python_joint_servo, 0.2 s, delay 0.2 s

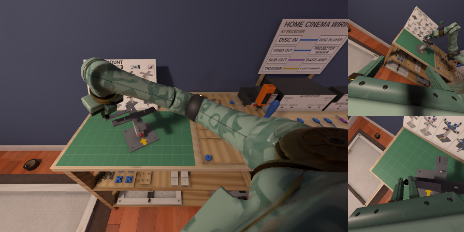R joints 73 20 -53 97 85 -121 -93, 595 -86 204, 49 11 -87, 18 -98 -2, 14. L joints -31 46 82 140 -91 96 -29, 292 368 317, 67 -56 -49, -46 -83 32, 110. Torso joints 311. Base. Head -40 43. Camera 141 -52 531, 57 -47 -68, -64 -77 0
right.servo_j([1.278, 0.353, -0.921, 1.692, 1.492, -2.107, -1.620])
right.gripper.move(0.014)
left.servo_j([-0.539, 0.795, 1.438, 2.446, -1.582, 1.674, -0.515])
left.gripper.move(0.110)
torso.move(0.311)
base.move(0.000, 0.000, 0.000)
head.move(-0.689, 0.743)

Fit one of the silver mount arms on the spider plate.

right.servo_j([1.241, 0.324, -0.923, 1.651, 1.398, -2.014, -1.713])
right.gripper.move(0.000)
left.servo_j([-0.539, 0.794, 1.438, 2.445, -1.581, 1.674, -0.517])
